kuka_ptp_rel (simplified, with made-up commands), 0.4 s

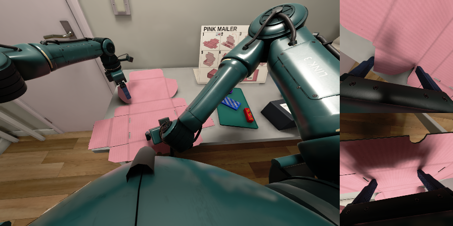R joints 106 13 -124 136 -139 76 -56, 361 -29 18, 62 14 -78, -21 98 0, 110. L joints 98 15 -113 51 113 -76 -38, 614 131 47, 1 -8 -100, -93 -36 2, 110. Torso joints 293. Base. Head -10 49. Camera 104 -14 418, 64 -12 -76, -18 -98 0

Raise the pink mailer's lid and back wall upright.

R: PTP_REL {A1 -0.19, A2 -0.08, A3 -0.14, A4 -0.16, A5 -0.19, A6 -0.04, A7 0.04}
R: GRIP(109.9)
L: PTP_REL {A1 8.36, A2 8.31, A3 1.88, A4 14.55, A5 2.48, A6 -0.67, A7 5.19}
SET_torso({t1 1.2})
SET_base({forward -0.3, left -0.1, turn_left 0.00})
